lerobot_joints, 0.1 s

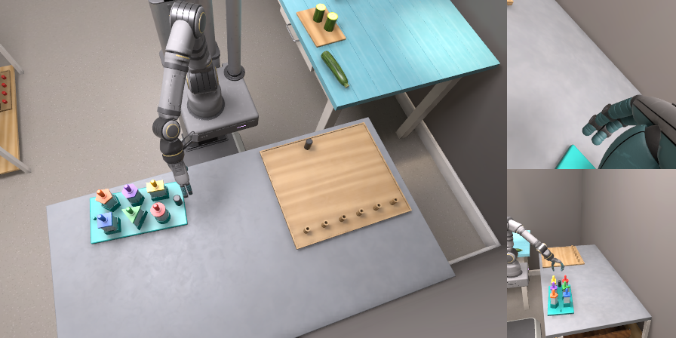R joints 6 -5 -27 130 37 26 -59, 403 -158 958, 0 0 -100, 100 -8 0, 48, tips 13 9 104, 21 70 106, 6 70 105. Torso joints 515. Base. Camera 843 -123 1988, -38 17 -91, 33 94 4
{"j1.pos": 6.5, "j2.pos": -4.8, "j3.pos": -27.2, "j4.pos": 130.1, "j5.pos": 37.0, "j6.pos": 25.7, "j7.pos": -59.2, "grip.pos": 60, "thumb_x.pos": 12.7, "thumb_y.pos": 9.2, "thumb_z.pos": 104.3, "index_x.pos": 20.6, "index_y.pos": 69.8, "index_z.pos": 105.8, "middle_x.pos": 5.6, "middle_y.pos": 70.2, "middle_z.pos": 105.3, "t1.pos": 515.3, "forward.pos": 0.0, "left.pos": 0.0, "turn_left.pos": 0.0}

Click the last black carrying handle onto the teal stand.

{"j1.pos": 6.8, "j2.pos": -14.1, "j3.pos": -16.0, "j4.pos": 136.5, "j5.pos": 22.6, "j6.pos": 23.9, "j7.pos": -39.3, "grip.pos": 62, "thumb_x.pos": 12.8, "thumb_y.pos": 8.2, "thumb_z.pos": 104.1, "index_x.pos": 20.7, "index_y.pos": 70.1, "index_z.pos": 105.5, "middle_x.pos": 5.4, "middle_y.pos": 70.8, "middle_z.pos": 105.0, "t1.pos": 515.2, "forward.pos": 0.0, "left.pos": 0.1, "turn_left.pos": 0.0}
